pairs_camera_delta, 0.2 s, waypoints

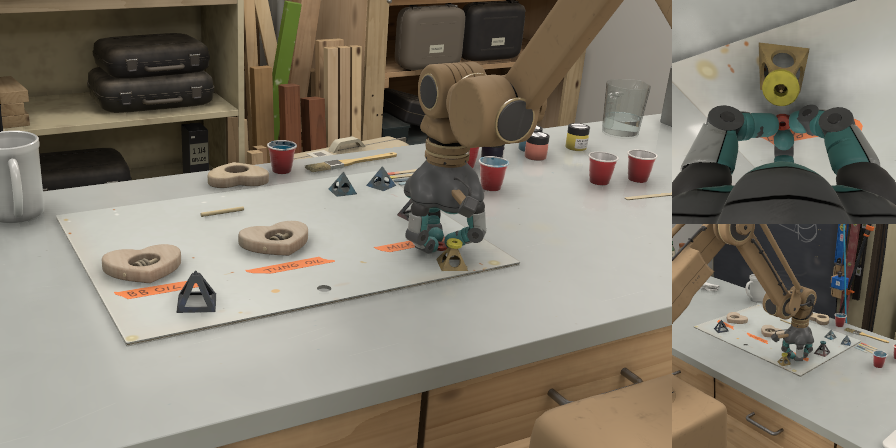R 145 24 1201, -3 92 40, -95 -16 28, 13, tips 0 -17 108, 15 9 111, -14 8 110. Camera 512, 4 -92 -40

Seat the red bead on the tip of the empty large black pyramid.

position x=+0 y=-2 z=-1 rotation rx=+0.0 ry=+0.0 rz=+0.1 grip=-13 thumb thumb_x=+0 thumb_y=+3 thumb_z=-2 index index_x=-6 index_y=-4 index_z=-5 middle middle_x=+4 middle_y=-2 middle_z=-3
